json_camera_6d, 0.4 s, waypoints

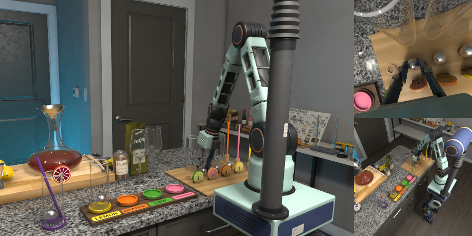R 119 228 1343, -17 91 37, 83 -7 56, 34. Base. Camera 1397, 2 -99 -16
{"arm": {"position": [0.119, 0.228, 1.343], "rotation": [-0.537, -0.400, 0.743, 0.826, -0.070, 0.559], "gripper": 0.034}, "base": [0.000, 0.000, 0.000]}

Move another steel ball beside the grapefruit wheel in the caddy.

{"arm": {"position": [0.128, 0.196, 1.324], "rotation": [-0.542, -0.366, 0.756, 0.826, -0.067, 0.560], "gripper": 0.028}, "base": [0.000, 0.000, 0.000]}
